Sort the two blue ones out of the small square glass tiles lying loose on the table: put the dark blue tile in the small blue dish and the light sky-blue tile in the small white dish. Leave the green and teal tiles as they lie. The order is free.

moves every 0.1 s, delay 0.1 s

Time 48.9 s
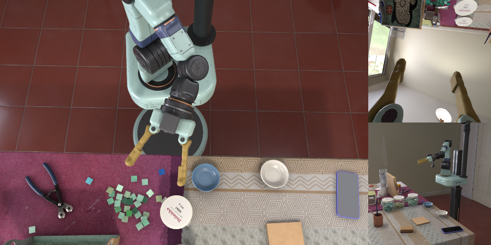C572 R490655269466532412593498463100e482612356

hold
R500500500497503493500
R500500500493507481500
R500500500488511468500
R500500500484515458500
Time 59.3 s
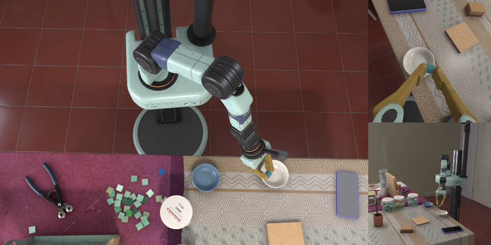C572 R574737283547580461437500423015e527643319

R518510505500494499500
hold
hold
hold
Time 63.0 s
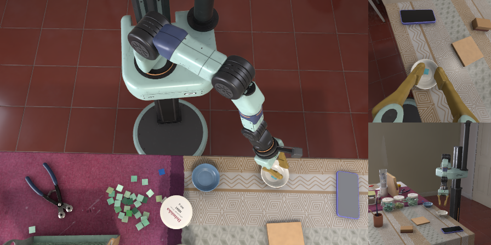C572 R582731283551578464442500418023e532640318

R500481500e500481500
R500481500e500481500
R500481500e500481500
R499482500e500481500
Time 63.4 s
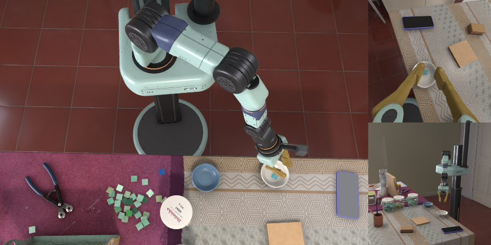C572 R582723283551578464442500418023e532632318

R499485500e500484499
R500491500
hold
hold
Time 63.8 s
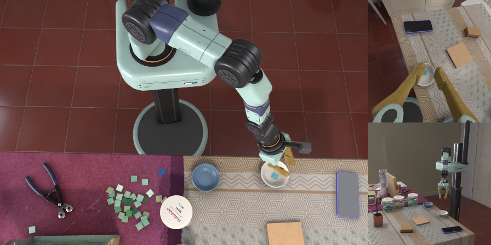C572 R582717283551578464442500418023e532626318

hold
hold
R486501501500502500507
R471505501501505501500
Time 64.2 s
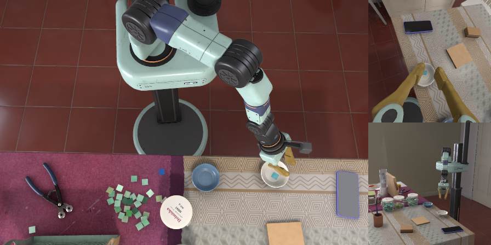C572 R582717283551578464442500418023e532626318

R457508501501509501500
R448511501501511501500
R443512500501512501500
R441513499502513501500
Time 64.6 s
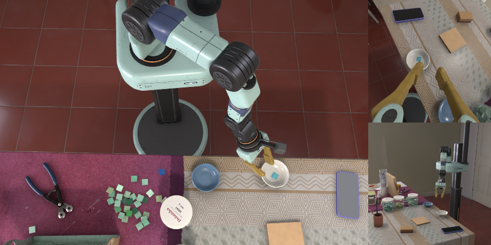C572 R563721284545579459433501426030e530624315

R441514498502513502500
R441514498502513502500
R441514498501513502500
R440514499501513502500
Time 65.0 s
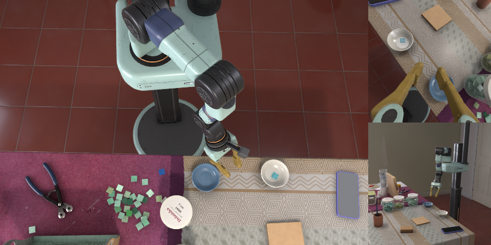C572 R539726283537581454421502439030e522627307

R440514501501513502500
R440513503502513502500
R440512506502513502500
R440511508502513502500
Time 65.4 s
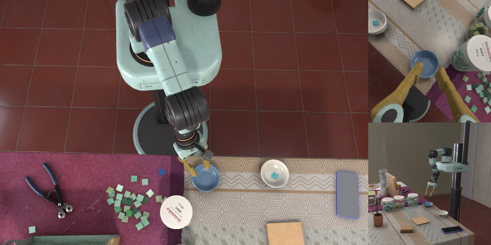C572 R515732285527583451411502454030e508634298

R441512510501512502500
R445513511501512502500
R454515510501511502500
R465515507502508502500
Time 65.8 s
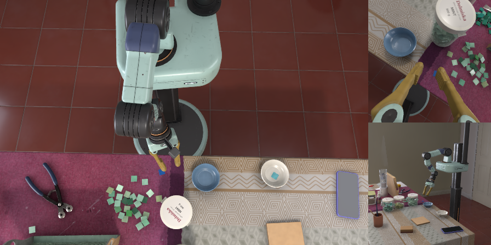C572 R492736289517584448405501470030e481641295

R480510504501505502500
hold
hold
hold
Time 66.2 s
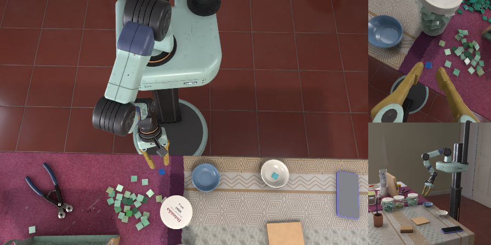C572 R486740291513585448403500475030e470645298

R500508495
R500517491
R500523492501499500500
R501523494
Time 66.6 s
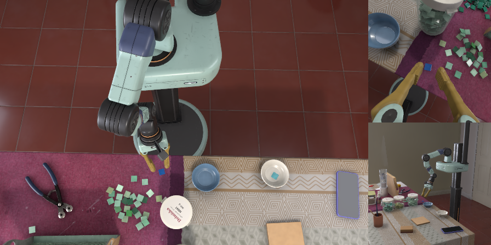C572 R486744288513585448403500475030e472647299

R500521497
R500517499
R500512500
R500508501
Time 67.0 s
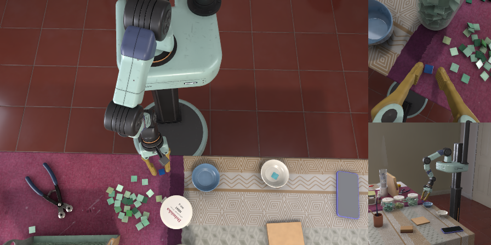C572 R486753287513585449403500474030e473654301

R500504500
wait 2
R500502500500500500490
R500502500500500500490
R500502500501500500490
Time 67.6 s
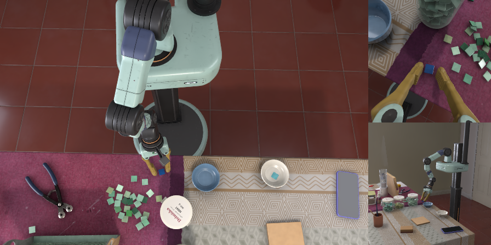C572 R486754287513585449403500474030e473655301

hold
hold
R500501499500500500492
hold
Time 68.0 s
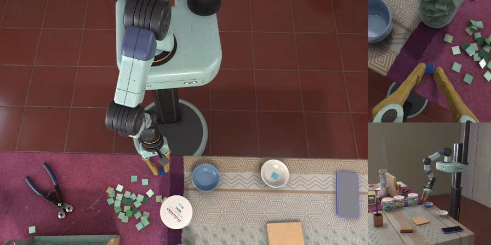C572 R486754287513585449403500475017e473655301

hold
R500501500
R500501500500500500496
hold
hold
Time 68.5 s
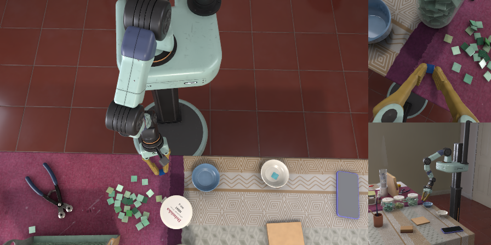C572 R486754287513585449403500475015e473655301

R500495500
R500488500
R502478498499498500500
R507472497498497499500
R519469493498495499500
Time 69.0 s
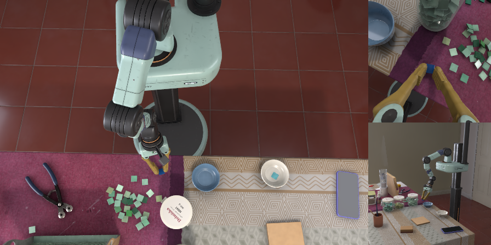C572 R486749287514585449403500474015e473651300

R532471489497493499500
R545478490497491498500
R554486495497491498500
R556493500496491498500
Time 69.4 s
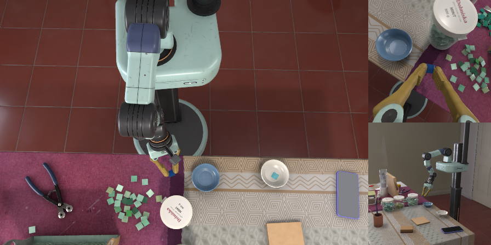C572 R498738283519583448406500466015e486641295

R554500502496491498500
R544508502497492498500
R532513500498494498500
R517510500
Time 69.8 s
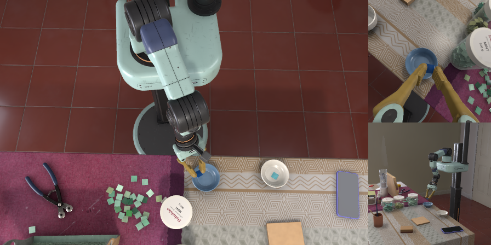C572 R519738283526580447411499455015e510642300

hold
hold
hold
R500510496
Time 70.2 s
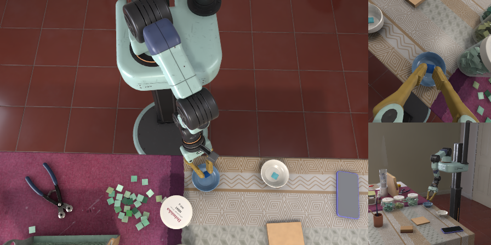C572 R523740283529580447412500453015e513644302

R501520494
R501524494
R501521496501500500500
R500516498
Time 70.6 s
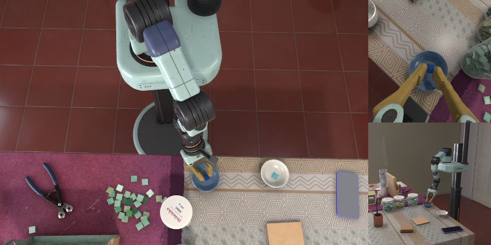C572 R523747281529580447412500453015e511650303

R500511500
hold
R500502500
hold
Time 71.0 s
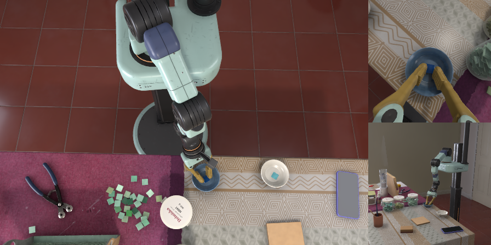C572 R523752281529580447412500453015e510654304

hold
hold
R500500500500500500510
R500500500500500500508
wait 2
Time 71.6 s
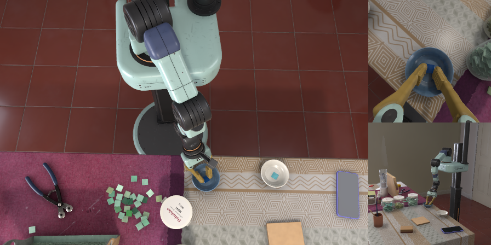C572 R524752281529580447412500453016e510655304

hold
hold
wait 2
R500492500500498500508
R499483501500495500500
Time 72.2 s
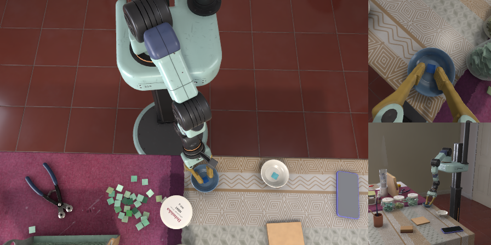C572 R523752281529580447412500453023e510654304

R498473505500491500500
R496465509500488500500
R492460515500486500500
R489460521500485500500
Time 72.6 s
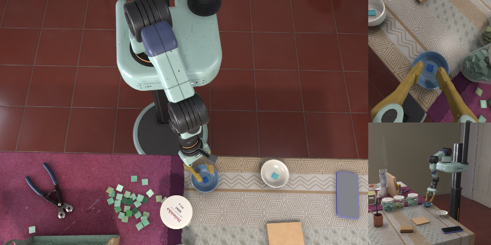C572 R523742283534580451418500443031e507645300

R489467522500487499500
R491477519500490499500
R495488511499494499500
R498496504499497500500
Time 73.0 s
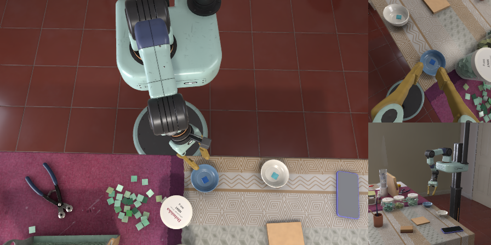C572 R518728291542580458429501429031e497634295

R500500501500499500500
hold
hold
hold
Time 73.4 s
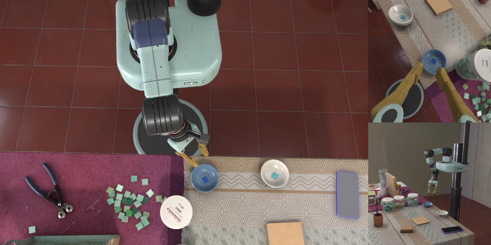C572 R518727292544580459431500428031e496634295

hold
hold
hold
hold
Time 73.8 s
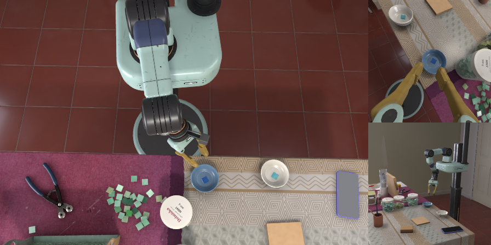C572 R518727292544580459431500428031e496634295

hold
hold
hold
hold
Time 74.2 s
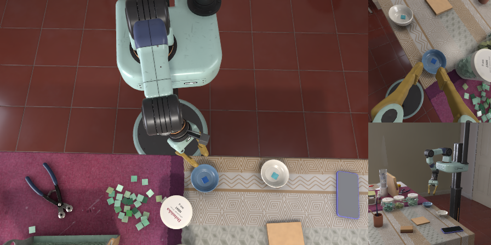C572 R518727292544580459431500428031e496634295

done
